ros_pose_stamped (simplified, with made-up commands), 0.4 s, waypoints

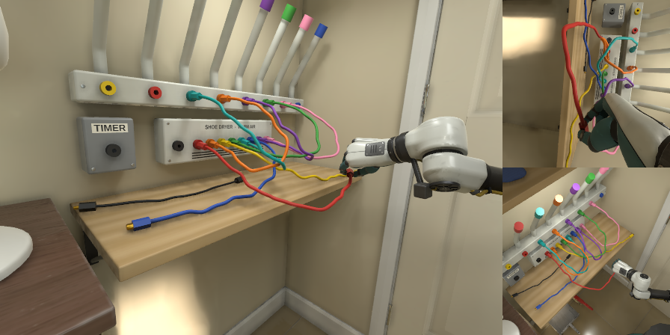R 411 -432 840, 27 -78 -57, 96 22 14, 3, tips 15 35 124, 16 60 125, 7 45 63, -10 43 56, -22 42 51. Base. Camera 406 255 979, 39 -90 -20, -92 -40 3
pose: {position: {x: 0.4111, y: -0.4318, z: 0.8404}, orientation: {x: 0.576, y: 0.671, z: -0.237, w: 0.402}}
gripper: {position: 0.0030}
thumb: {thumb_x: 0.0148, thumb_y: 0.0347, thumb_z: 0.1242}
index: {index_x: 0.0156, index_y: 0.0601, index_z: 0.1251}
middle: {middle_x: 0.0067, middle_y: 0.0452, middle_z: 0.0627}
ring: {ring_x: -0.0101, ring_y: 0.0430, ring_z: 0.0558}
little: {little_x: -0.0221, little_y: 0.0420, little_z: 0.0508}
base: {forward: 0.0000, left: 0.0000, turn_left: 0.000}

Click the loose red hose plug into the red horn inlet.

pose: {position: {x: 0.4086, y: -0.4337, z: 0.8412}, orientation: {x: 0.577, y: 0.671, z: -0.235, w: 0.402}}
gripper: {position: 0.0000}
thumb: {thumb_x: 0.0199, thumb_y: 0.0698, thumb_z: 0.1072}
index: {index_x: 0.0228, index_y: 0.0264, index_z: 0.1072}
middle: {middle_x: 0.0067, middle_y: 0.0444, middle_z: 0.0634}
ring: {ring_x: -0.0102, ring_y: 0.0432, ring_z: 0.0556}
little: {little_x: -0.0217, little_y: 0.0421, little_z: 0.0507}
base: {forward: 0.0207, left: 0.0267, turn_left: 0.008}
